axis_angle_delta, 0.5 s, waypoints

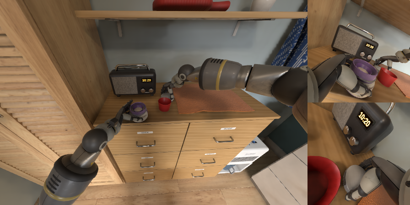R 744 -114 15, 0 0 -100, 87 50 0, 76, tips 14 -4 104, 17 85 105, 3 85 105, -11 80 102, -23 80 90. L 595 50 32, 38 -86 -34, -92 -34 -17, 81, tips 14 1 105, 19 -114 89, 2 -89 105, -12 -85 101, -23 -79 90. Camera 239 -5 364, 79 -5 -61, -6 -100 0

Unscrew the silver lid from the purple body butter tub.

right position: 0.0 0.0 0.0; gripper: 8.0; thumb: -0.1 -0.8 -0.1; index: 0.0 0.5 -0.1; middle: 0.0 0.5 0.0; ring: 0.1 0.8 0.0; little: -0.1 0.8 -0.4
left position: 0.0 0.0 0.0; rotation: -0.29 -0.93 -0.22 0.1; gripper: 7.5; thumb: -0.2 -2.6 0.0; index: 0.0 0.1 0.1; middle: 0.1 1.7 0.1; ring: 0.2 1.2 0.2; little: 0.0 -0.1 0.0
